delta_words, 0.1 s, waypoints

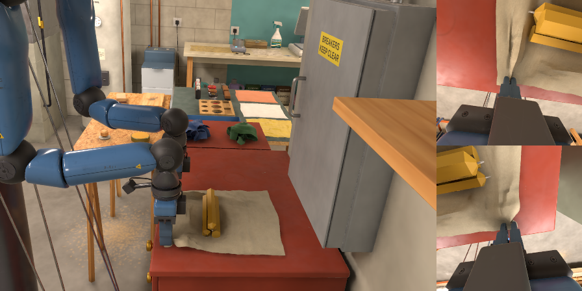R -90 596 788, 0 100 0, 5 0 -100, 9. L -94 596 1000, 0 100 0, 5 0 -100, 2. Base. Camera 1530, 2 40 92, 100 -6 0

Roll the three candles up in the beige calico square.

R right 1 up 3 tipaway 0 close 5 L right 1 up 3 tipaway 0 close 2 B500500500
